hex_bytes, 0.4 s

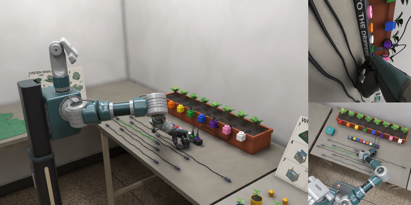R 140 834 1470, 35 74 -57, 81 5 58, 0, tips 19 36 105, 19 58 107, 7 43 68, -10 40 61, -21 40 54. Base. Camera 836, -1 35 94, 100 4 0

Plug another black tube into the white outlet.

7C67F47C5800800800FFF8008008008007F77EF8008017DC80280B7E07F280D7DF800800800
